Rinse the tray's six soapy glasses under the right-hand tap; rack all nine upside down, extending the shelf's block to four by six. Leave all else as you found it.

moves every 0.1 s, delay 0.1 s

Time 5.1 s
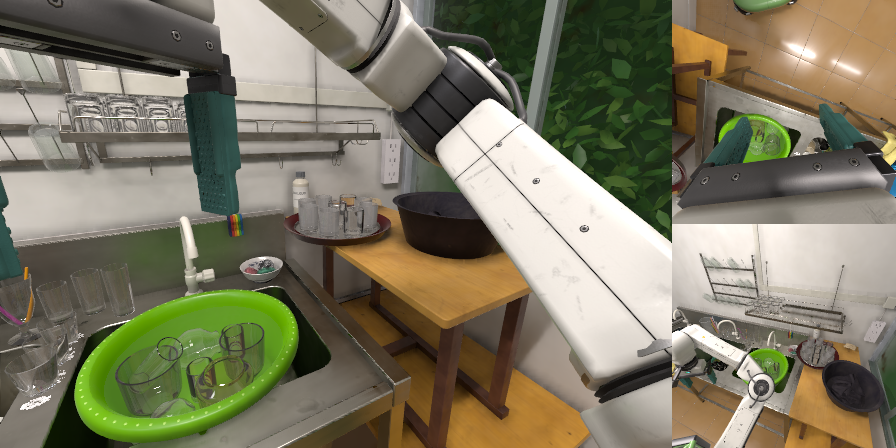C517 R473514288500600500450500414094e529495333 E440517

hold
E510505
E534516
E568532
E599546
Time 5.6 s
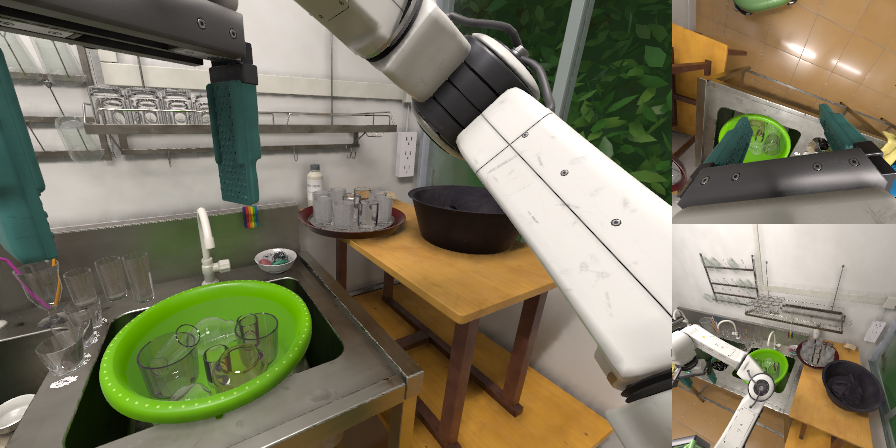C519 R478513289500600500443500418094e537494331 E445519

E619555
E622557
E607550
E577536
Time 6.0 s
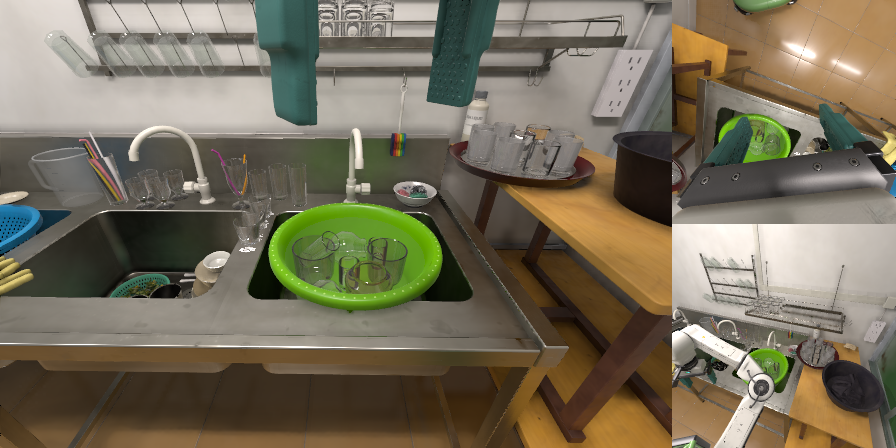C533 R510508293500600500411500455094e582489301 E473532

hold
hold
hold
hold
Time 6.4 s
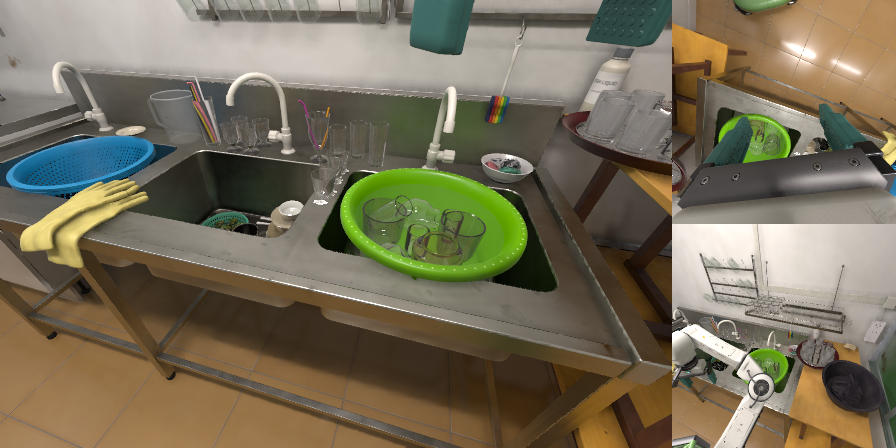C538 R522506290500600500404500474094e595487283 E485538

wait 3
R500499500
R500496500e500497500
R500492500e500492500
R500488499e500488500
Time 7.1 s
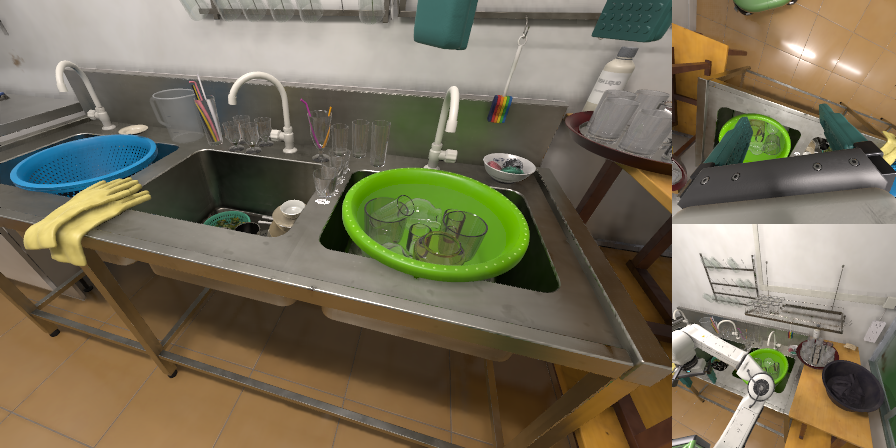C538 R523505290500600500403500474094e595487283 E485538

R500484499e500484500
R500480500e500481500
R500477500e499478500
R500474500e499476499
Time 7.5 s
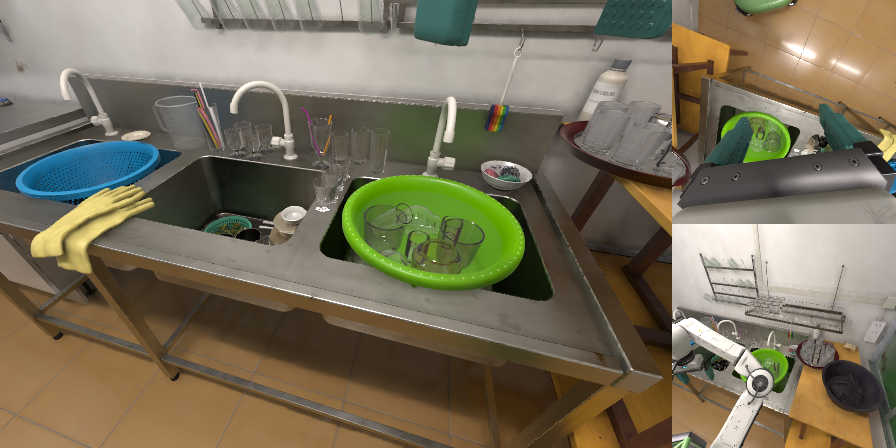C538 R523505290500600500403500474094e595488283 E485538

R500474500e499476499
R500477500e500478500
R500478500e500479500
R500480500e500480500
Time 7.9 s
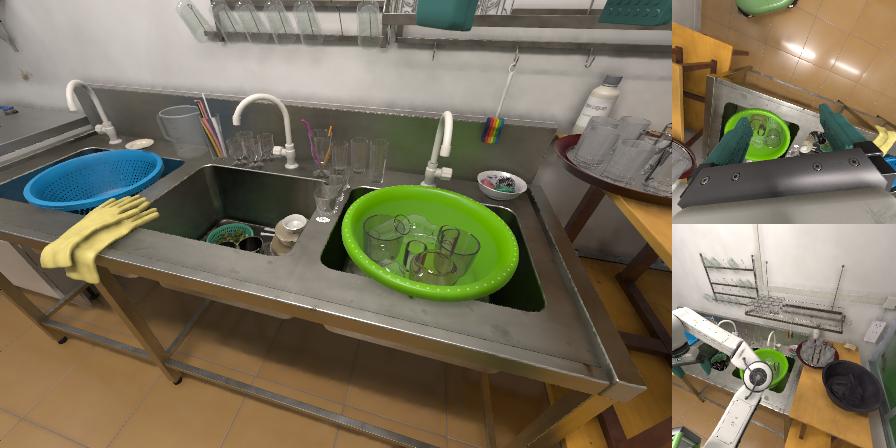C538 R523504290500600500403500474094e594487282 E485538

R500481500e500481500
R500482500e501481501
R500479499e500479500
R500477499e500478500
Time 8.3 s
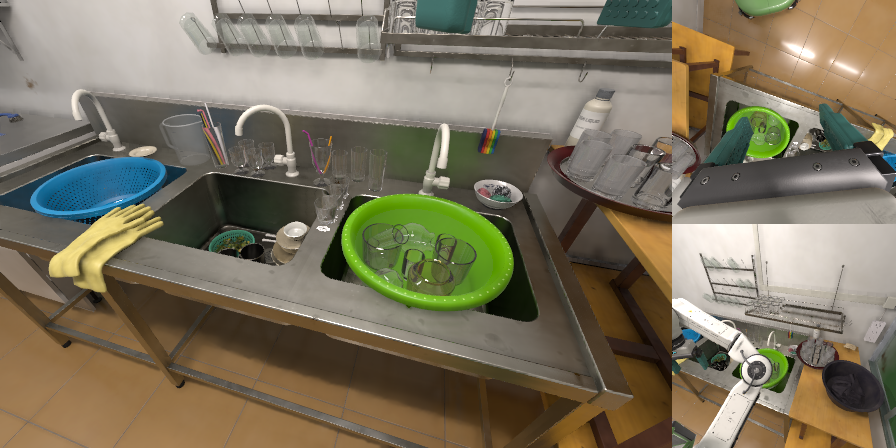C538 R523504290500600500403500474094e594487282 E485538

R500478500e500479500
R500480500e500480500
R500481500e500481500
R500480500e500480500
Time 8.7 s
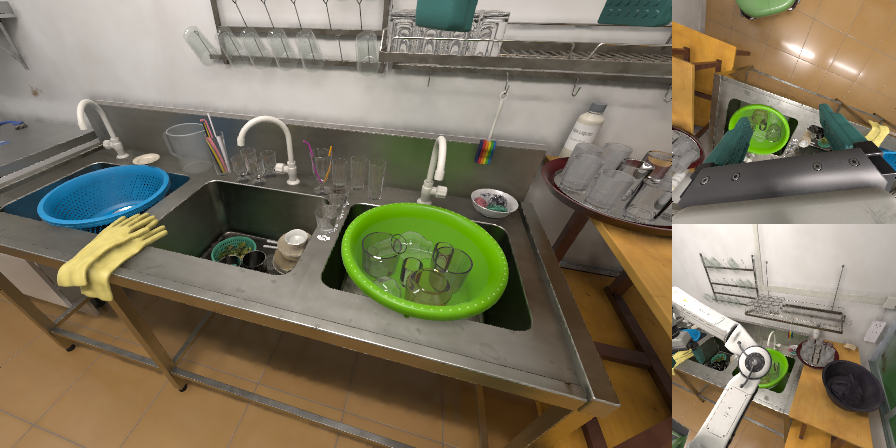C538 R523504290500600500403500474094e594487282 E485538

R500478500e500479500
R500479500e500479500
R500480499e500480500
R500481499e501481500
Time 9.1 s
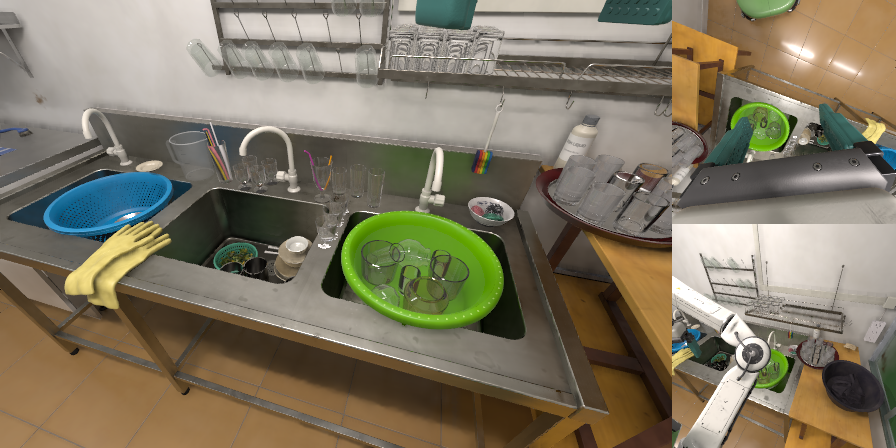C538 R523504290500600500403500474094e594487282 E485538

R500479500e500480500
R500480500e500480500
R500480500e500480500
R500480500e500480500
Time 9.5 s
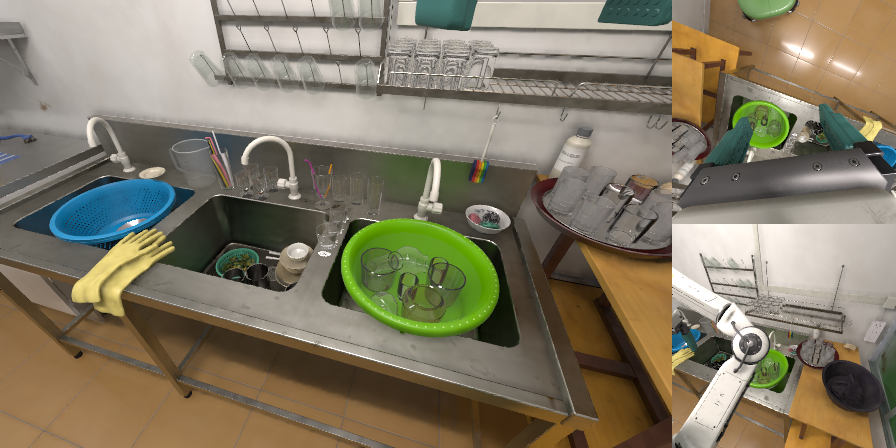C538 R522504290500600500403500474094e594487282 E485538

R500479500e500480500
R500480500e500480500
R500480499e501480500
R501479499e500479500
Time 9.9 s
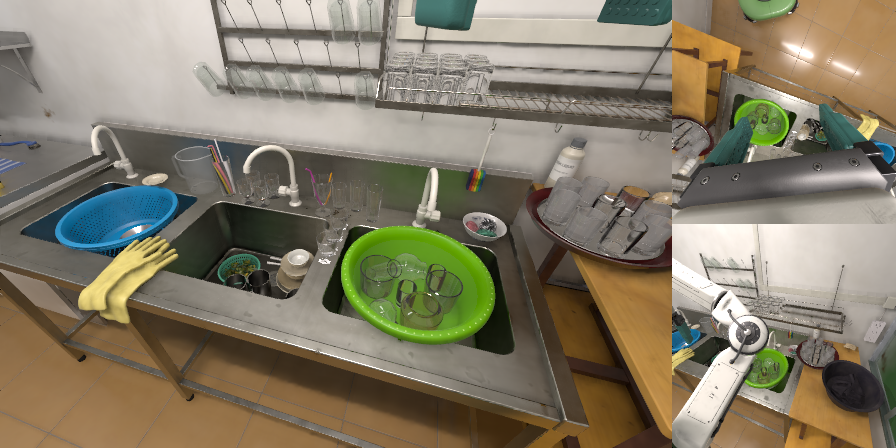C538 R522504290500600500403500474094e594487282 E485538

R500479500e500480500
R500481500e500481500
R500482500e501482501
R500485500e502482501
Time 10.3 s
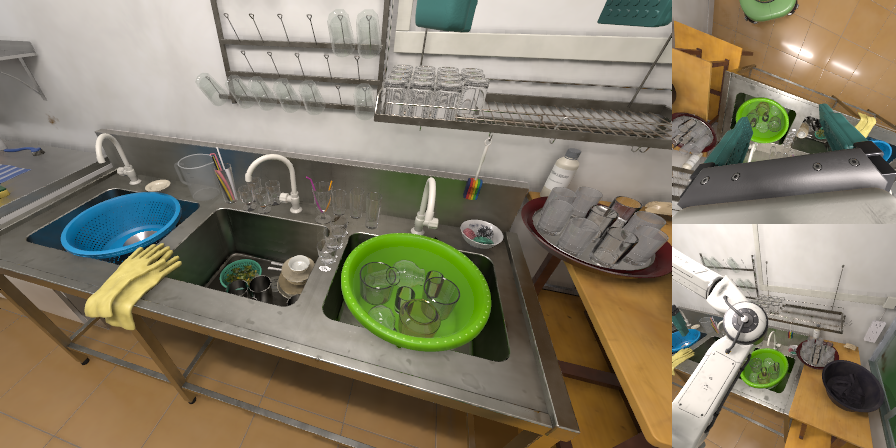C538 R523504290500600500403500474094e594487282 E485538

R500489500e502486501
R500493500e501492500
hold
hold
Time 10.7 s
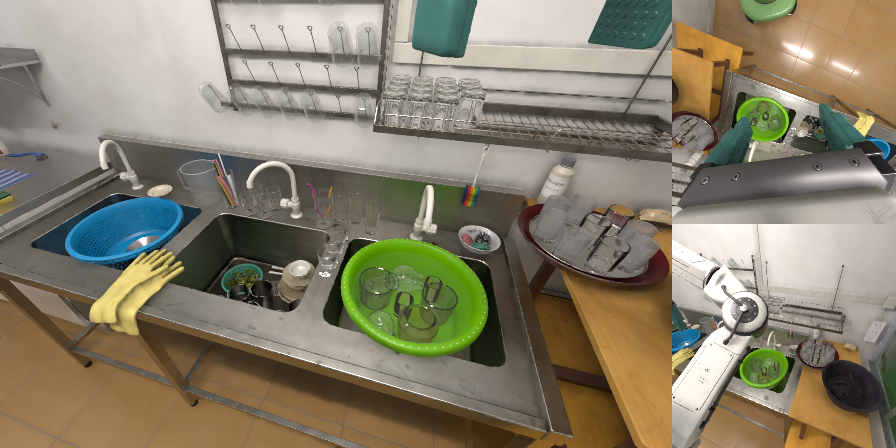C538 R523506290500600500403500474094e595487283 E485538

R500499499
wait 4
R499500499499500501500
R496501499499500503500
R494503498498500504500e503503501
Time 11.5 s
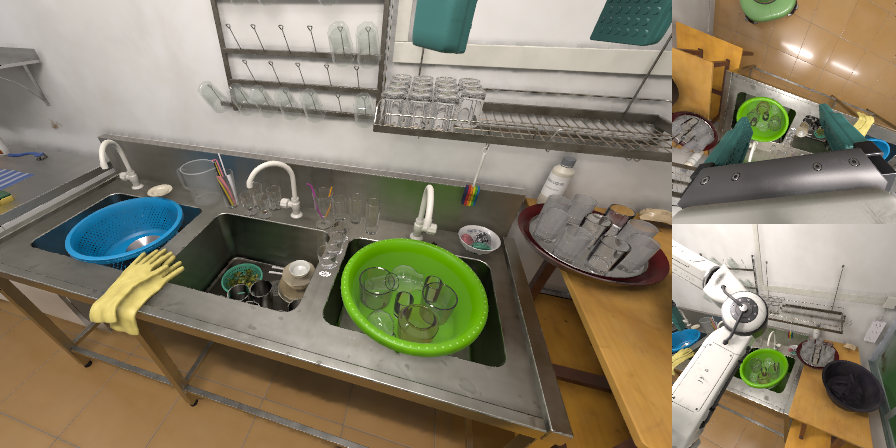C538 R522506290499600500403499474094e595487283 E485538

R491504496497500506500e504503500
R489505495496500508500e505505500
R486505495495501509500e505508502
R484505494494501511500e505509502
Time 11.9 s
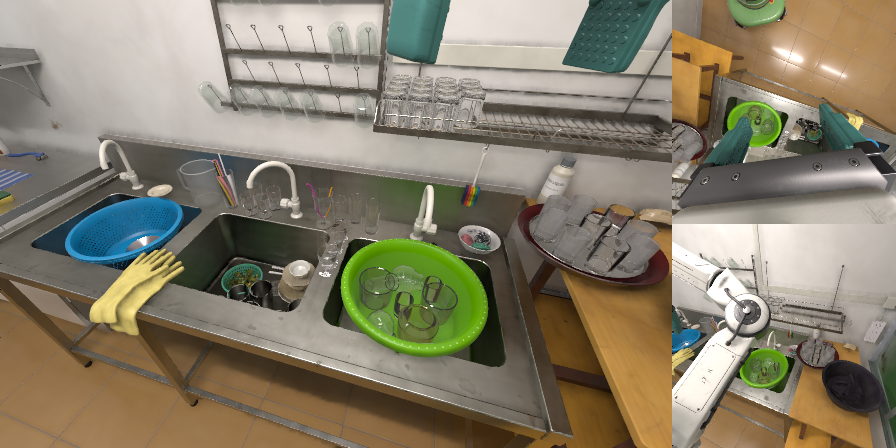C538 R519508289491600496404490474094e596489283 E485538

R481504492493501513500e507510502
R480503491491502514500e508512502
R478502490490503515500e508512502
R476499489489504517500e509514502
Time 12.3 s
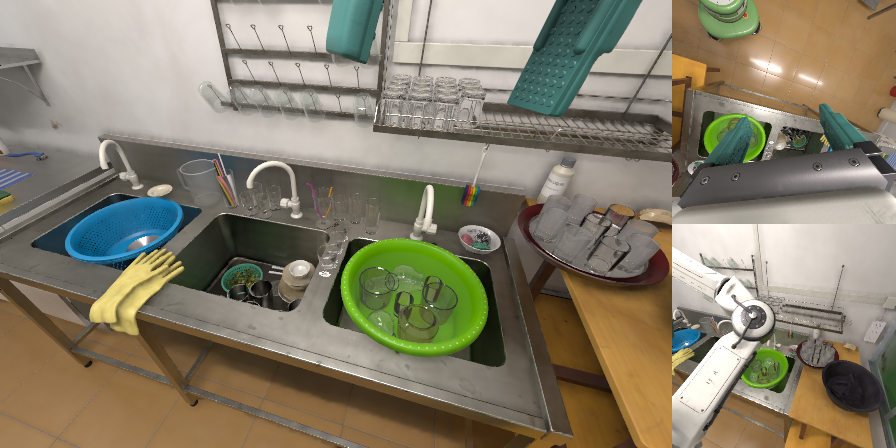C538 R511510286474595486407471478094e599493284 E485538

R475496488487505518500e510516502
R475493489486506519500e510517502
R475488490484507520500e511519502
R476483492482508520500e511519501
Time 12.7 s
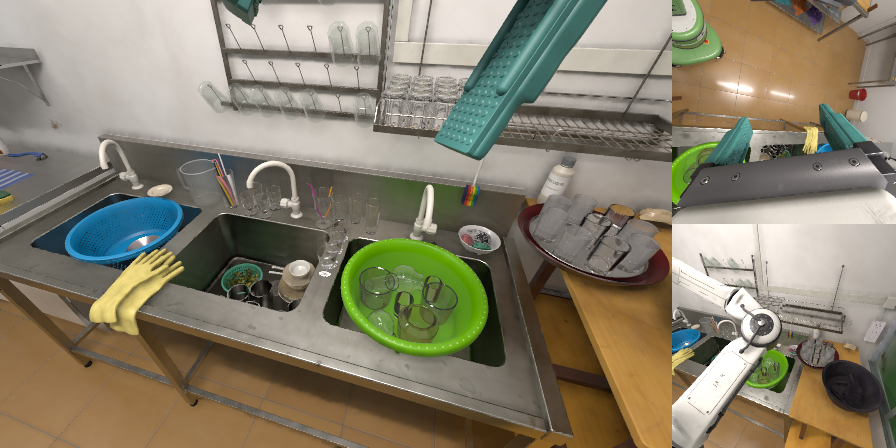C538 R501509281450582472416446492094e603499285 E485538

R476480495481510521500e511521501
R478476499480511521500e512522500
R481473504478513521500e513523499
R484472510476514521500e512525499
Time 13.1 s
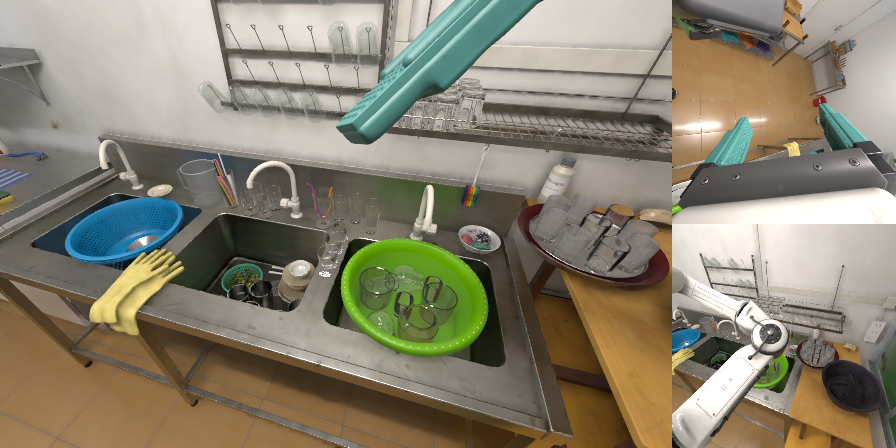C538 R491500279425554463437425520094e607507285 E485538

R488470517474515520500e512526499
R492471524472516519500e513525497
R497473531471517519500e512525496
R501478538471519518500e513527495
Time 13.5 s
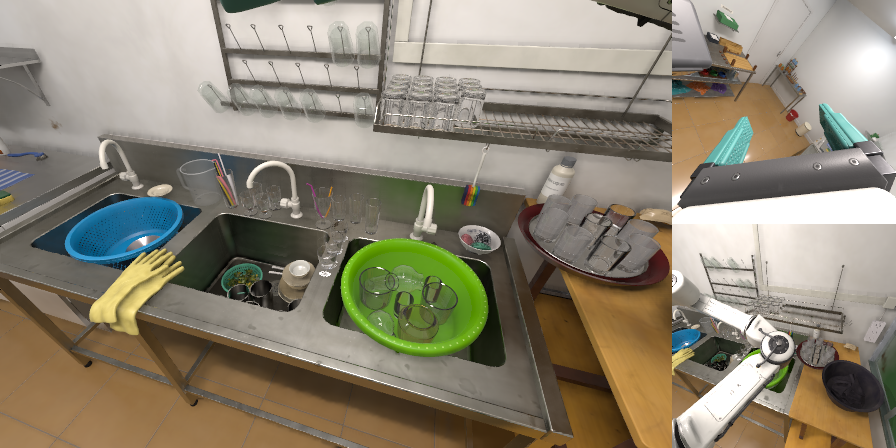C538 R485488285407516468467427560094e612517284 E485538

R505484544469519516500e511529496
R510492549468519515500e509529495
R514500553468520513500e511527494
R517510554467521511500
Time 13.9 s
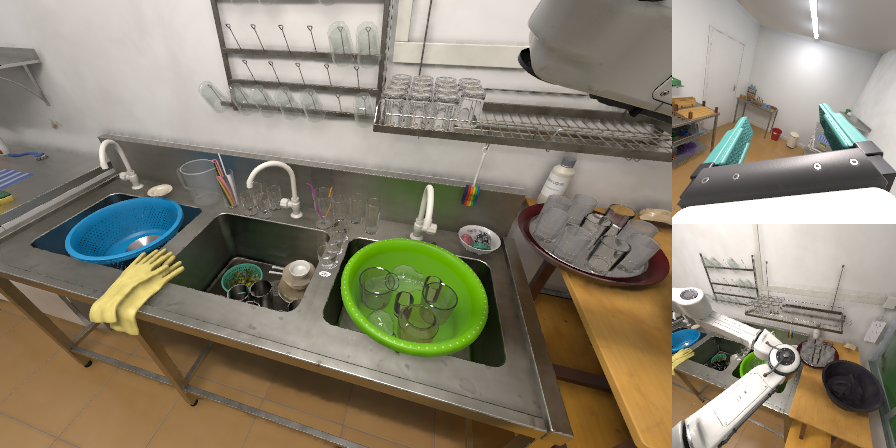C538 R487481304401484495503458591094e617528282 E485538

R520520554467521510500
R522530552467520508500e507527492
R524540548466519506500e507526491
R524550542466519504500e506525491
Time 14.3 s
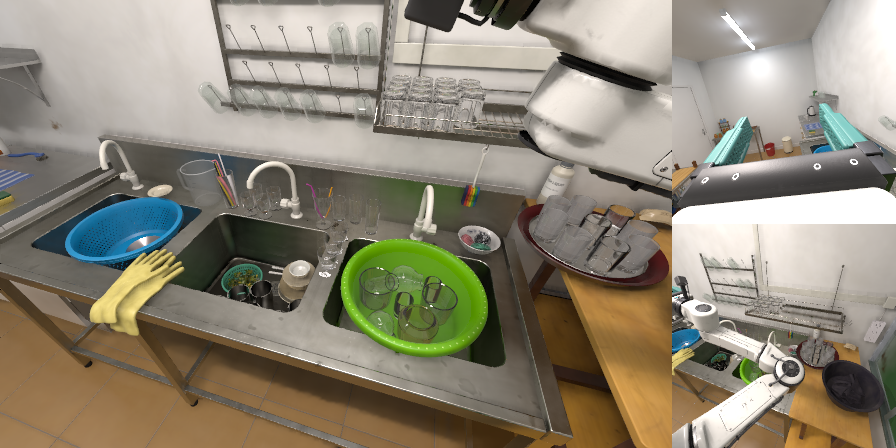C538 R495489326409477534533506594094e620539279 E485538

R525556536467519503500e505524491
R525561529468518501500e504523491
R525566522469517499500e505520490
R524570515470516496500e504515491
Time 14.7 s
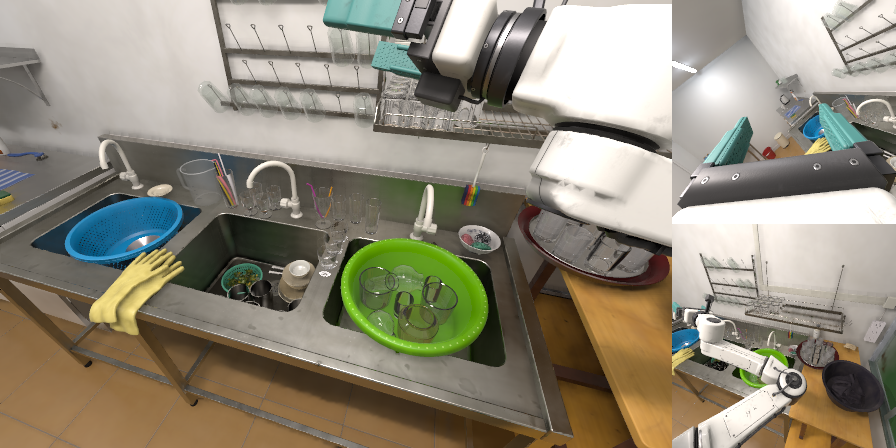C538 R506512342423497563554549568094e622550275 E485538

R525574511472517493500e505510492
R528576508473518490500e505501494
R535577507475519487500e506491495
R542575505477520483500e507483497
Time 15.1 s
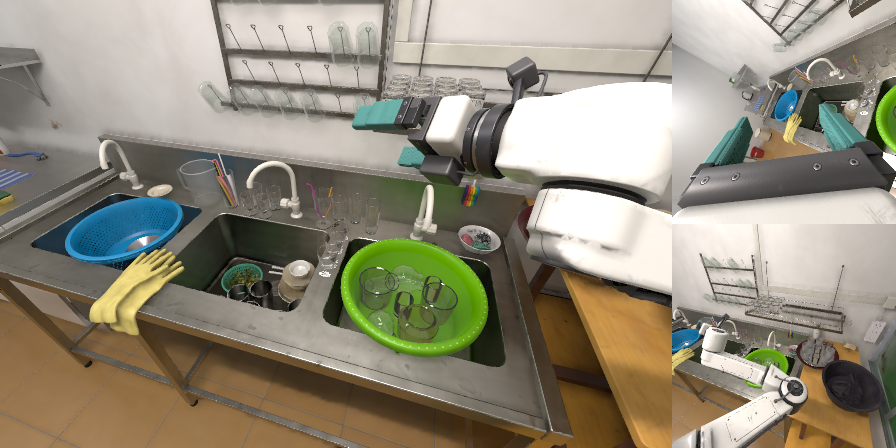C538 R516544347442532575571564528094e624555272 E485538

R550571503479521481500e506477499
R557562500482522480500e506474499
R561553497485522481500e507474497
R561543493488521481500e505474498
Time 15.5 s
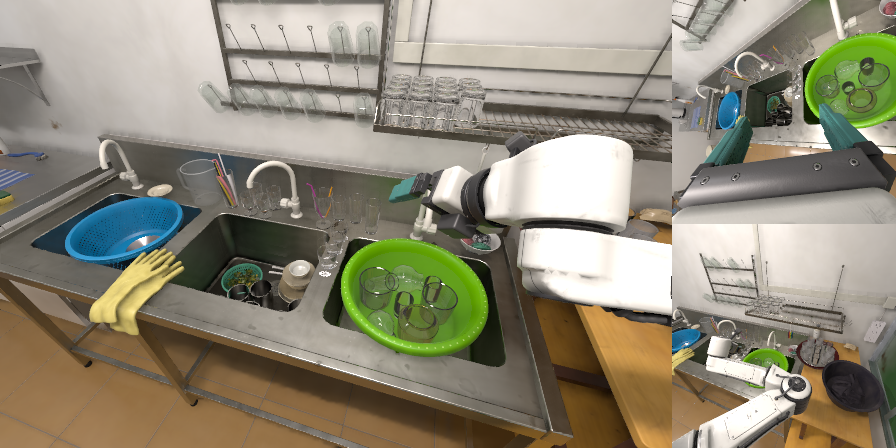C538 R537574349477565572588546486094e627548270 E485538

R559534491491519482500e503477499
R555525490493517484500e503480498
R549518490494515486500e502483498
R543513489495513487500e501486499
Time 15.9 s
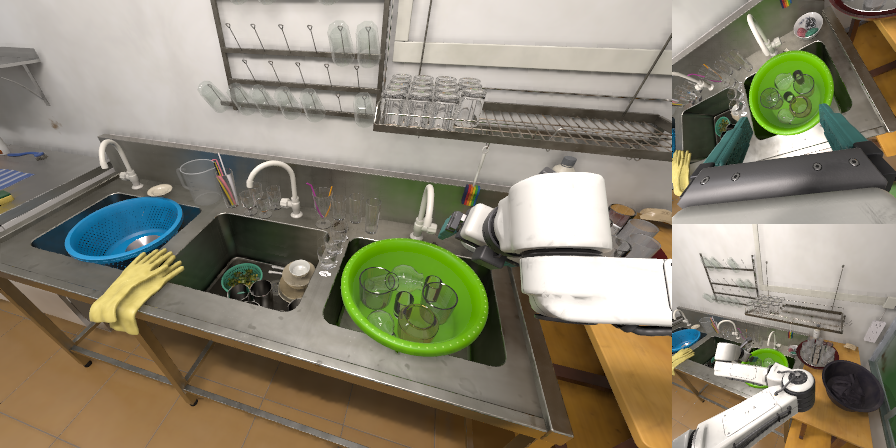C538 R562589345514576564588520456094e629538269 E485538

R536509490496511489500e502488500
R529506492497509492500e501490499
R521503494498506494500
R513502496499504496500
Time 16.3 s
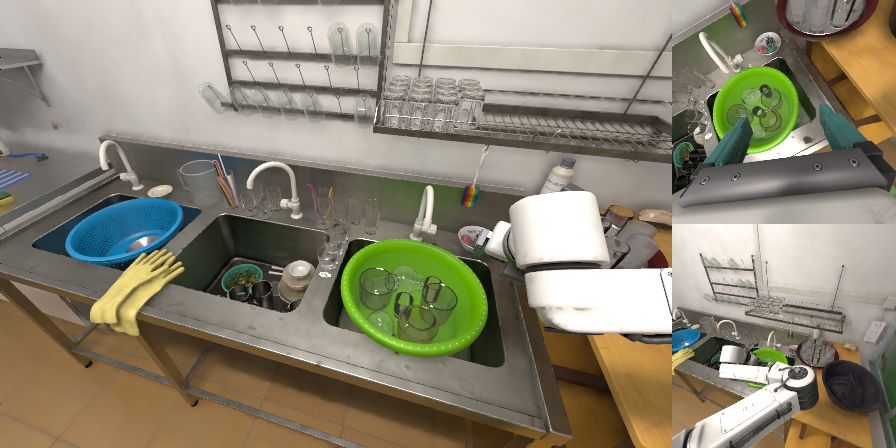C538 R578594341536575555581504442094e630534268 E485538

R506500498500502498500
hold
hold
hold
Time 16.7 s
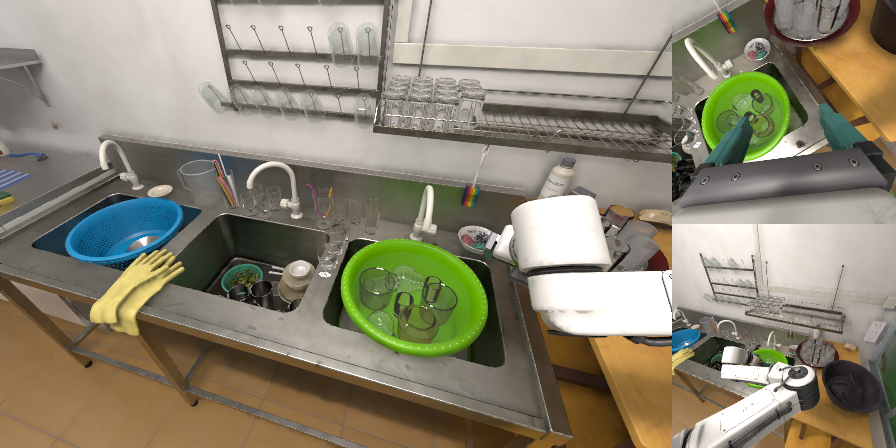C538 R582595340541574553579500439094e630533268 E485538

B501501499
B504503495
R499500500 B508507489
B513511484
B517514479
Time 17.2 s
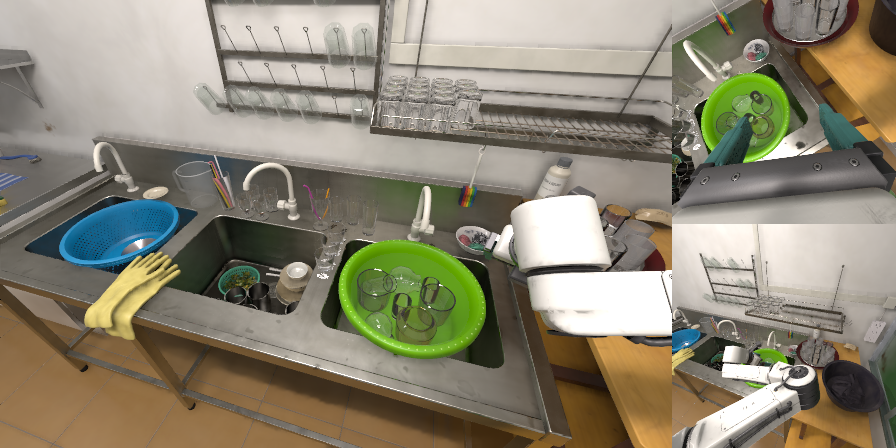C538 R581595340541574553579500439094e630533268 E485538

B520516474
B524519469
B528522465
B531524462
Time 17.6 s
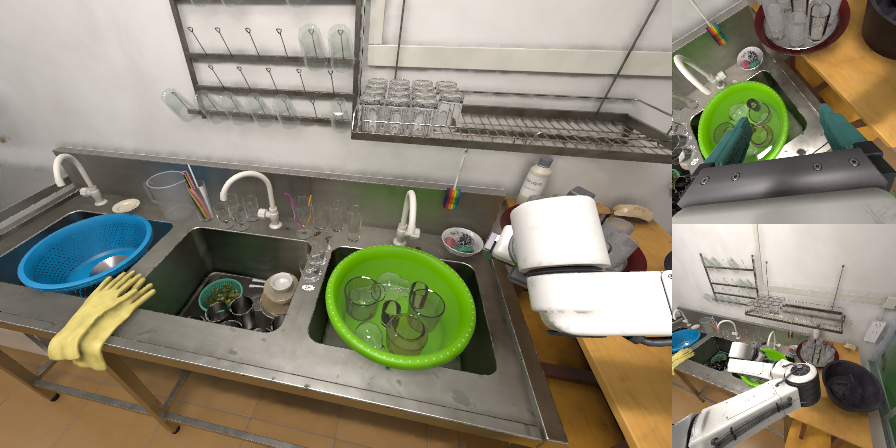C538 R581595340541574553579500439094e630533268 E485538

B533526458
B536528455
B538530453
B539531451
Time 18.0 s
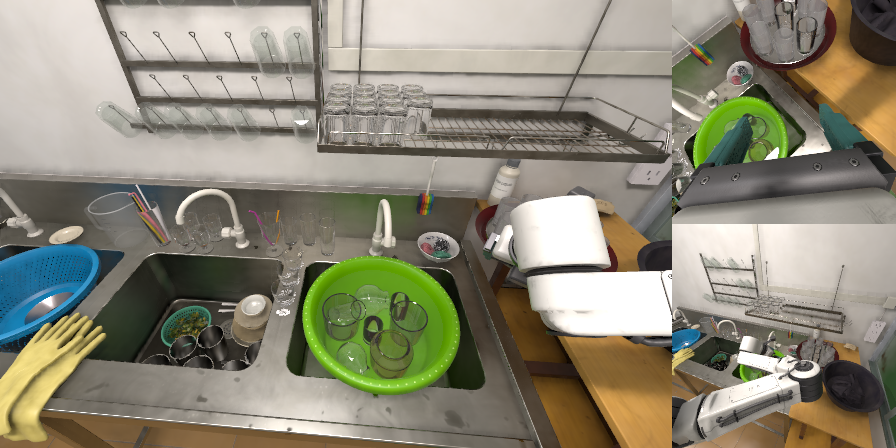C538 R581595340541574553579500439094e630533268 E485538

B541531449
B542532448
B542532448
B541532448
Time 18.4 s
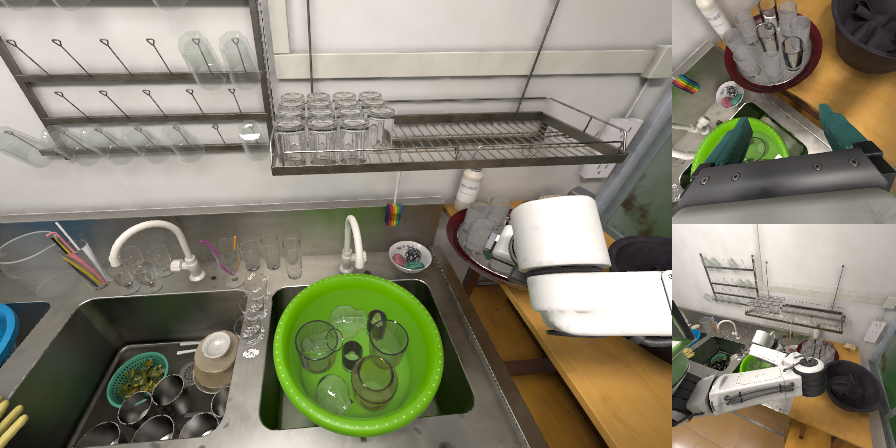C538 R581595340541574553579500439094e630533268 E485538

B540532449
B540531451
B539529453
B536528455
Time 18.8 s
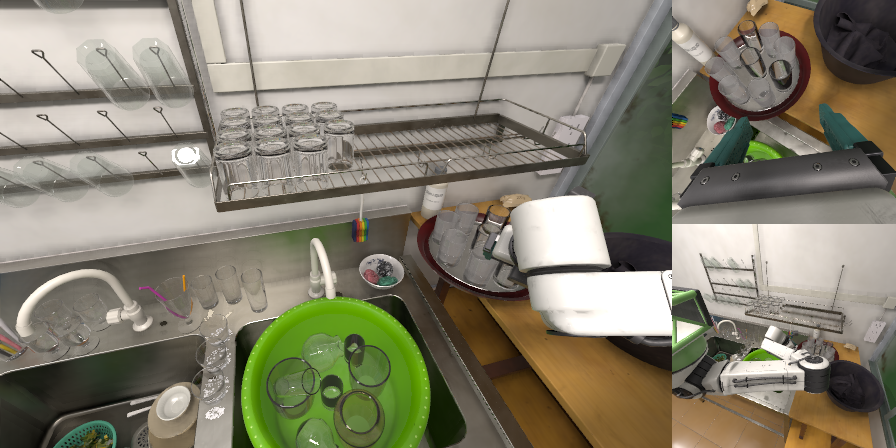C538 R581595340541574553579500439094e630533268 E485538

B533526457
B531524461
B528522465
B524520469
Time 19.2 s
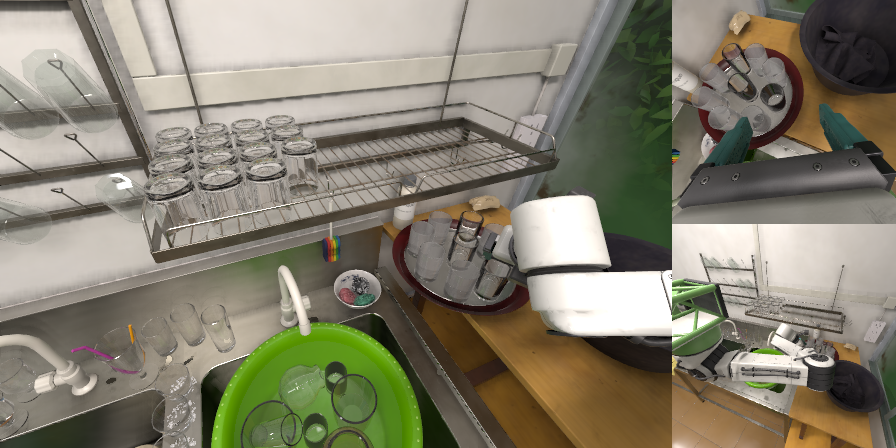C538 R581595340541574553579500439094e630533268 E485538

B521517473
B517514478
B513511484
B509507489
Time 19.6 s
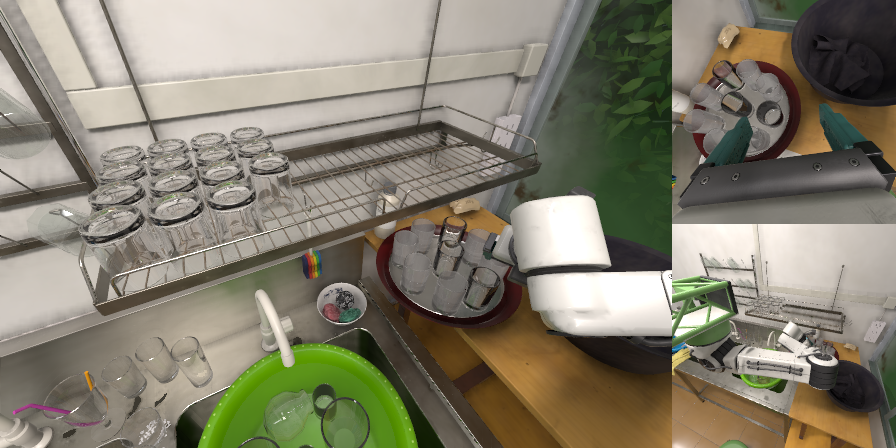C538 R581595340541574553579500439094e630533267 E485538

B505503494
hold
hold
hold
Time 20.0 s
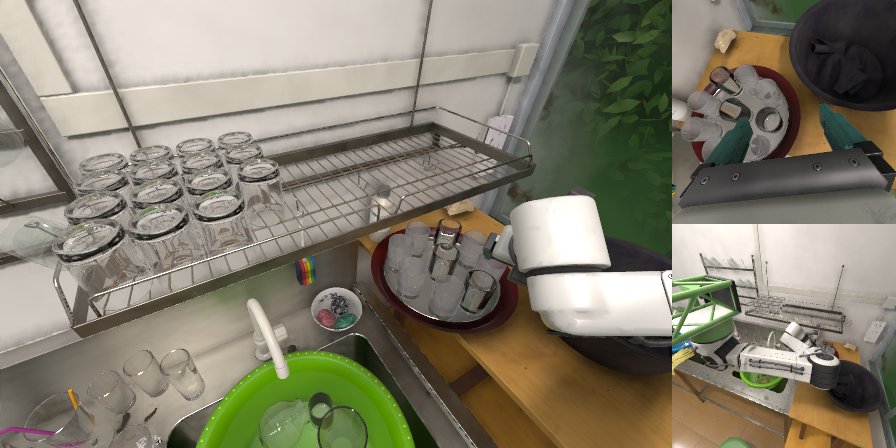C538 R581595340541574553579500439094e630533268 E485538

hold
R492505496498501505464
R484510492495502509500
R477514488493503513500
